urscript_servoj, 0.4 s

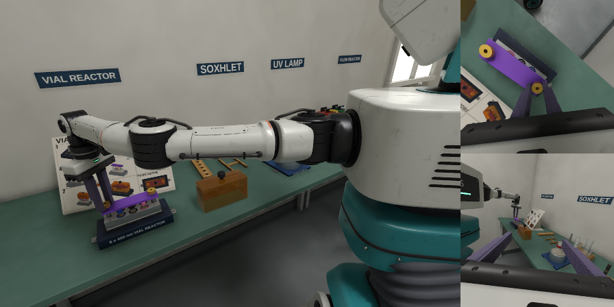R joints 34 38 -16 95 126 -80 117, 449 -102 1085, -8 99 -7, 100 8 2, 128. L joints 83 109 -83 44 -89 92 -159, 79 819 940, 0 0 -100, -100 8 0, 26. Torso joints 351. Base. Camera -383 329 1331, 90 17 -41, 16 -99 -5
servoj([0.5912, 0.6592, -0.2755, 1.6577, 2.2074, -1.4040, 2.0383]) # right
rq_move(0) # right
servoj([1.4439, 1.9022, -1.4474, 0.7736, -1.5469, 1.6086, -2.7784]) # left
rq_move(202) # left
set_torso([0.351])
set_base([0.000, 0.000, 0.0000])

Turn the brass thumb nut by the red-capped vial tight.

servoj([1.4574, 1.9026, -1.4500, 0.7769, -1.5575, 1.6122, -2.8335]) # left
rq_move(172) # left
set_base([0.000, 0.000, -0.0004])
